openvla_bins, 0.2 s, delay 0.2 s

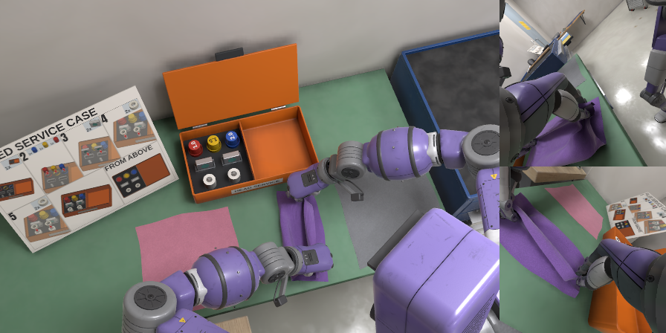R 135 77 1364, 0 28 96, -97 22 -7, 0, tips 14 39 125, 23 50 126, 8 49 125, -10 43 55. L 165 250 1286, 10 29 95, -97 26 2, 0, tips 15 -39 125, 22 -52 126, 3 -50 127, -13 -48 122. Base. Camera 1300, -3 -41 -91

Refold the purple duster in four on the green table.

128 128 128 128 128 128 63 127 120 128 128 136 128 127 135 128 128 127 131 130 127 128 128 128 128 133 128 139 128 128 118 127 129 120 126 129 120 127 128 128 128
